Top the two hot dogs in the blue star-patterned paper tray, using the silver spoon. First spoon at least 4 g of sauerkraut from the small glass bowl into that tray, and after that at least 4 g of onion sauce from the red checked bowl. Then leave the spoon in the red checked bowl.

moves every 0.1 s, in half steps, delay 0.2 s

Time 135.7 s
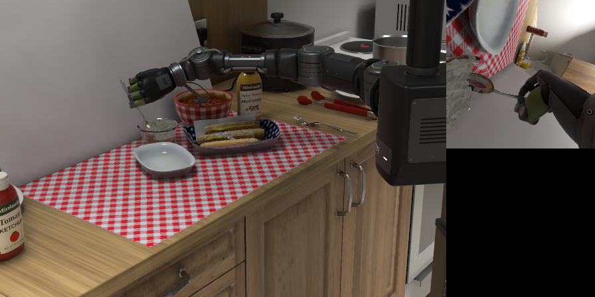C522 R436652712417546533460493409000t517540597i523554595m507550561r488548555l474546551e554626695

hold
Rt506516491
hold
hold
hold
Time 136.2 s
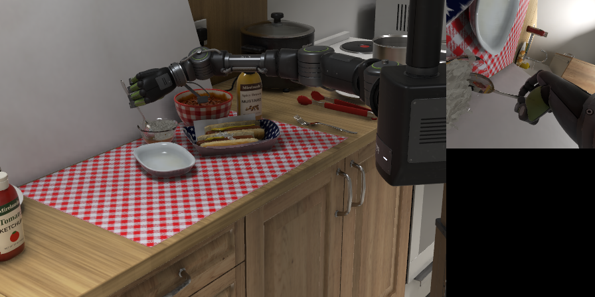C522 R436652712417546533460493409000t517540597i523554595m507550561r488548555l474546551e554626695

hold
hold
hold
hold
hold
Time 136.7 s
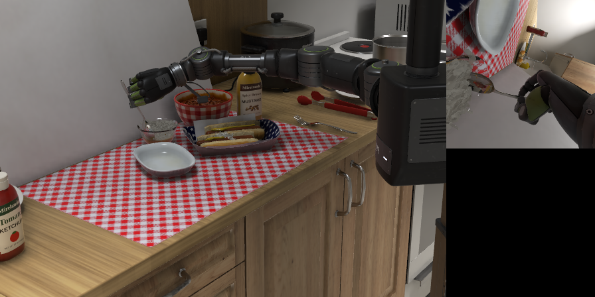C522 R436652712417546533460493409000t517540597i523554595m507550561r488548555l474546551e554626695

hold
hold
hold
hold
hold
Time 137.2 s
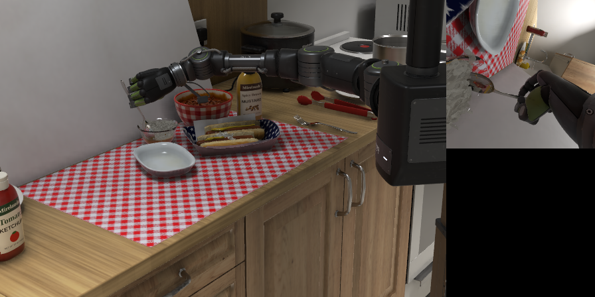C522 R436652712417546533460493409000t517540597i523554595m507550561r488548555l474546551e554626695

hold
hold
hold
hold
hold
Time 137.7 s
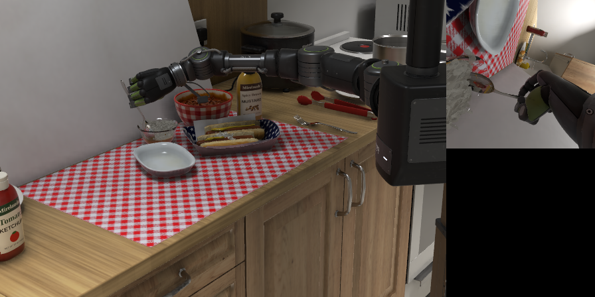C522 R436652712417546533460493409000t517540597i523554595m507550561r488548555l474546551e554626695

hold
hold
hold
hold
hold
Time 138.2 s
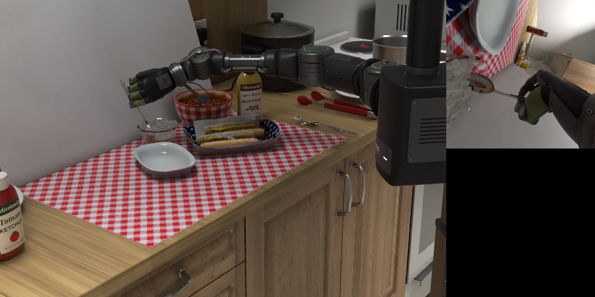C522 R436652712417546533460493409000t517540597i523554595m507550561r488548555l474546551e554626695

hold
hold
hold
hold
hold
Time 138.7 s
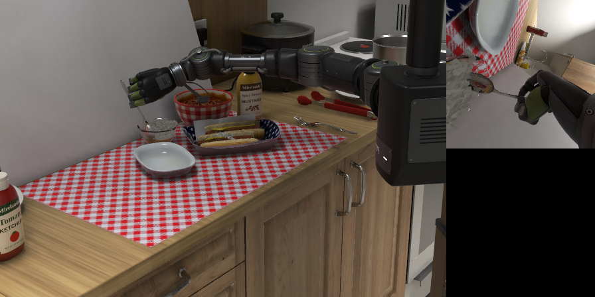C522 R436652712417546533460493409000t517540597i523554595m507550561r488548555l474546551e554626695

hold
hold
Rt507516490
hold
hold
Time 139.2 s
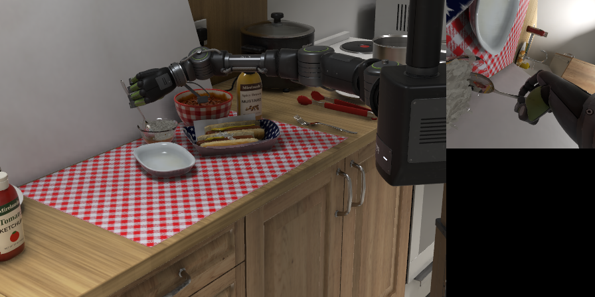C522 R436652712417546533460493409000t517540597i523554595m507550561r488548555l474546551e554626695

hold
hold
hold
hold
hold
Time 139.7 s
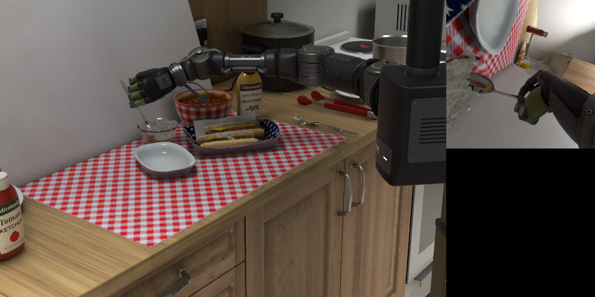C522 R436652712417546533460493409000t518540597i523554595m507550561r488548555l474546551e554626695

hold
hold
hold
hold
hold
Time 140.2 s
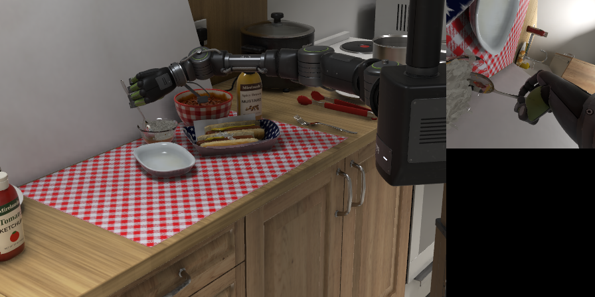C522 R436652712417546533460493409000t518540597i523554595m507550561r488548555l474546551e554626695

hold
hold
hold
hold
hold
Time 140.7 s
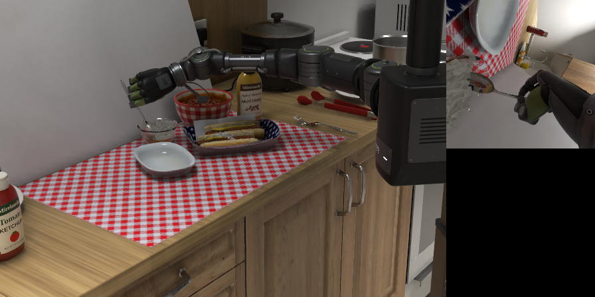C522 R436652712417546533460493409000t518540597i523554595m507550561r488548555l474546551e554626695

hold
hold
hold
hold
hold
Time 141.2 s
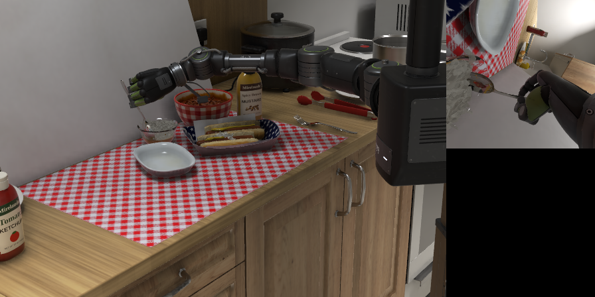C522 R436652712417546533460493409000t518540597i523554595m507550561r488548555l474546551e554626695

hold
hold
hold
hold
hold
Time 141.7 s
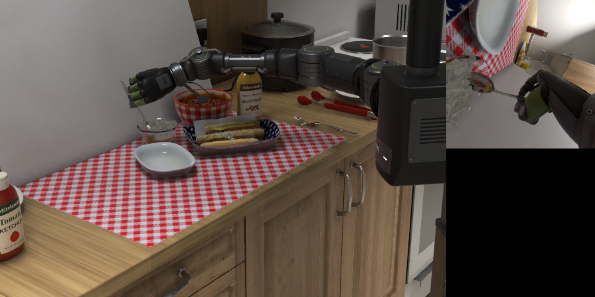C522 R436652712417546533460493409000t518540597i523554595m507550561r488548555l474546551e554626695

hold
hold
hold
hold
hold
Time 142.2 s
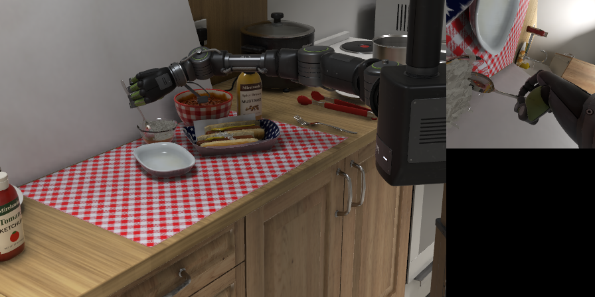C522 R436652712417546533460493409000t518540597i523554595m507550561r488548555l474546551e554626695

hold
hold
hold
hold
hold
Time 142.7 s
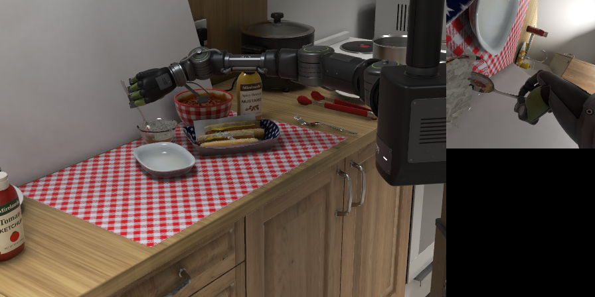C522 R436652712417546533460493409000t518540597i523554595m507550561r488548555l474546551e554626695

hold
hold
hold
Rt508517490
hold
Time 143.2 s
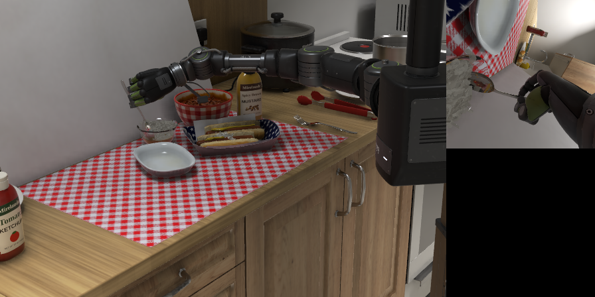C522 R436652712417546533460493409000t518540597i523554595m507550561r488548555l474546551e554626695

hold
hold
hold
hold
hold
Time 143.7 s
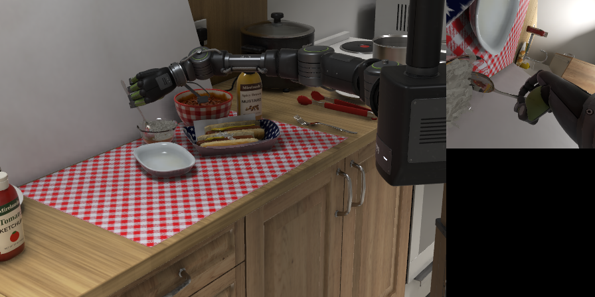C522 R436652712417546533460493409000t518540597i523554595m507550561r488548555l474546551e554626695

hold
hold
hold
hold
hold
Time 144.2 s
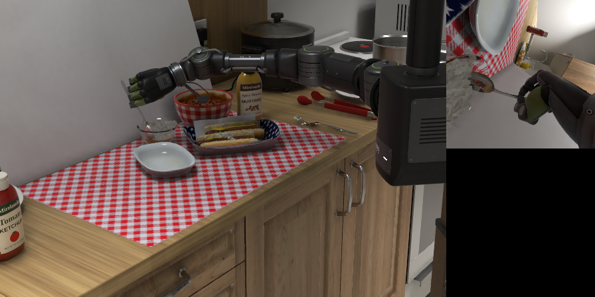C522 R436652712417546533460493409000t518540597i523554595m507550561r488548555l474546551e554625695

R498498491
R498496484
R496496478
R496498478
R496498478
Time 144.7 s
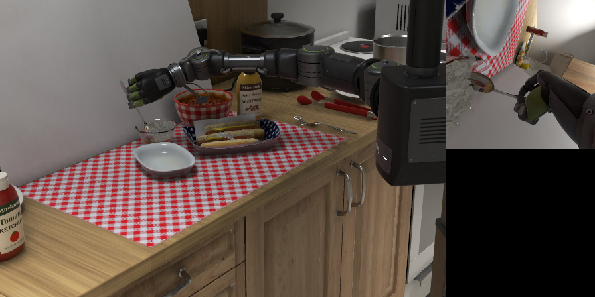C522 R435652710417546533460493409000t518540597i523554595m507550561r488548555l474546551e554625695

R495498481
R491494492498504491500
R487490503498506484500
R488478507499508488500
R494468505501510494500
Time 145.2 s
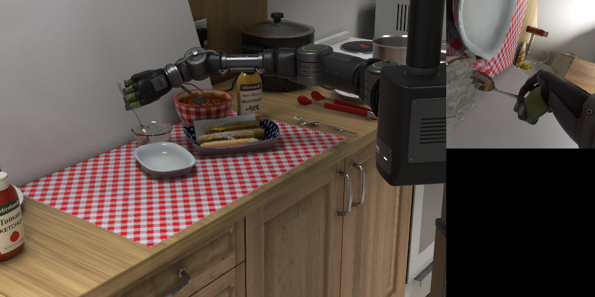C522 R433651707420549534458494409000t519540597i523554595m507550561r488548555l474546551e553625694

R498458501501510502500
R498454501502508506500
R497456502502512506500
R495460506502520506500t505516491
R495464514502528509500
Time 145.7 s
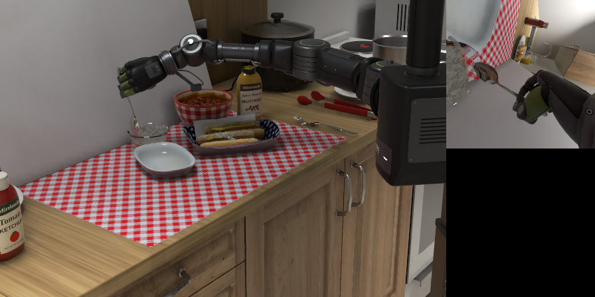C522 R431643709423550540451495413000t521540597i523554595m507550561r488548555l474546551e551621693

R498472520500530510500
R499478521499532508500
R500484520499530508500
R502488509501520507500
hold
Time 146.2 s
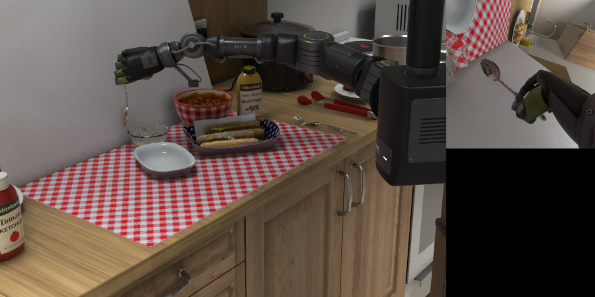C522 R430636714433545558432492427000t523540597i523554595m507550561r488548555l474546551e553617694

hold
hold
Rt501517490i504485484
hold
R503498498
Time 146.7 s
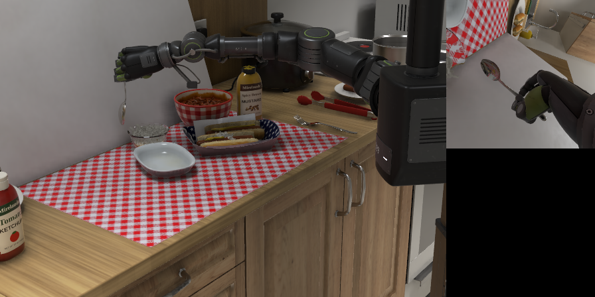C522 R430635715435544562428490431000t523540597i523554595m507550561r488548555l474546551e554615694

hold
hold
hold
hold
hold
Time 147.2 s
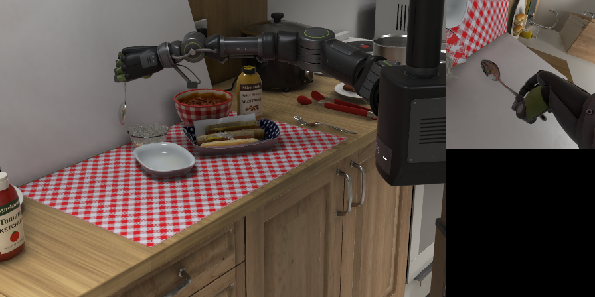C522 R430636715435544562428490431000t522540597i523554595m507550561r488548555l474546551e554615694

hold
hold
hold
hold
hold
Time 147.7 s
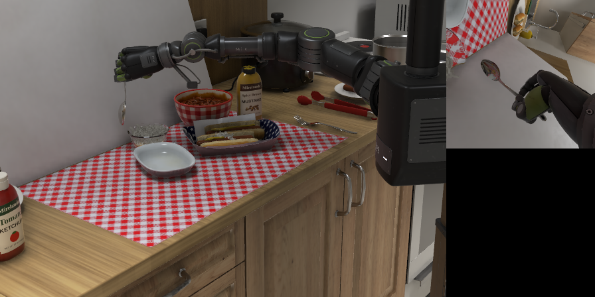C522 R430636715435544562428490431000t522540597i523554595m507550561r488548555l474546551e554615694

hold
hold
hold
Rt500517490
hold
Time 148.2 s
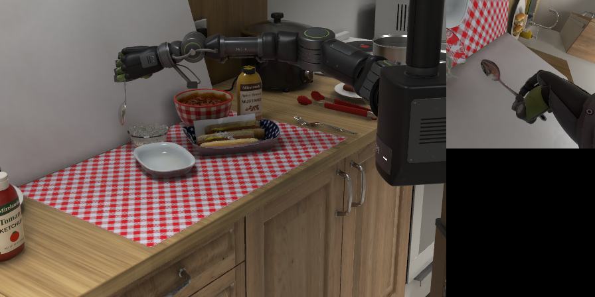C522 R430636715435544562428490431000t522540597i523554595m507550561r488548555l474546551e554615694

hold
hold
hold
hold
hold
